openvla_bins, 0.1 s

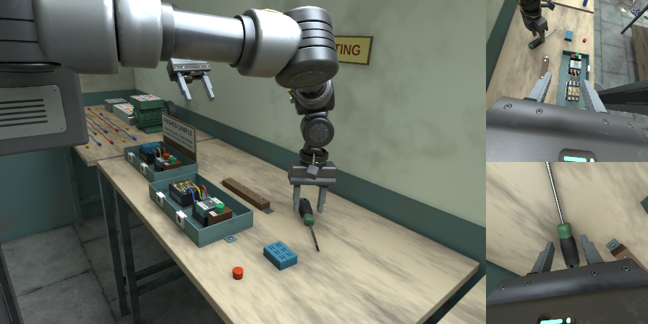R 168 117 841, -2 93 36, -100 -2 -1, 51. L -120 -179 894, 36 89 -29, -85 18 -50, 58. Camera 1272, 2 -93 -36

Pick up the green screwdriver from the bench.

128 132 130 128 128 128 118 128 128 128 128 128 128 135
